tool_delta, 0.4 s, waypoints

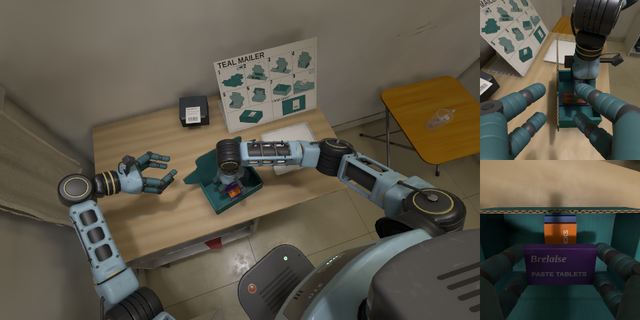R -39 810 300, 0 100 1, -85 0 -53, 69, tips 19 -42 131, 19 43 131, -19 43 131, -19 -42 131. L -214 624 268, 74 50 45, 51 1 -86, 30, tips 19 23 131, 19 -23 131, -19 -24 132, -19 23 131. Base. Camera 1701, -1 90 43, 100 1 0

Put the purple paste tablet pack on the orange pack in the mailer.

R489499540500499499485t500508500i500488500m500487500r500510500 L500500500500500500501t500499500i500500500m500500500r500500500 B500500500
